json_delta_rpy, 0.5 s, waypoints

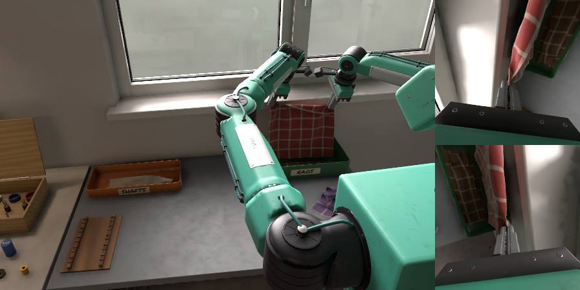R 817 -138 244, 38 6 -92, 92 -6 38, 2. L 840 83 269, 39 16 -91, -92 8 -38, 2. Base. Camera -316 417 829, 85 -10 -52, -14 -99 -4

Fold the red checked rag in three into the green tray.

{"right": {"position": {"x": -15.1, "y": 0.1, "z": -21.6}, "rotation": {"roll": -0.2, "pitch": 0.4, "yaw": 0.0}, "grip": 0.04}, "left": {"position": {"x": -14.9, "y": 0.4, "z": -21.1}, "rotation": {"roll": -0.4, "pitch": 0.5, "yaw": 0.0}}, "base": {"forward": 0.0, "left": -0.2, "turn_left": 0.0}}
